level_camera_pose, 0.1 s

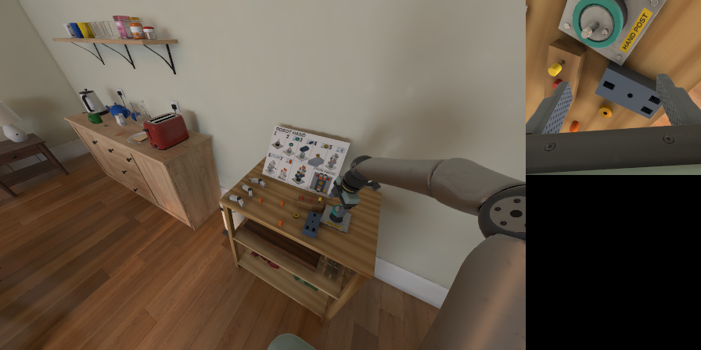R 300 548 487, -9 98 18, 7 18 -98, 84. Base. Camera 1485, 0 63 78, 100 0 0
R575637372491598518507518402084 B500500500

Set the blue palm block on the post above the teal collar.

R570640372491599508537511408084
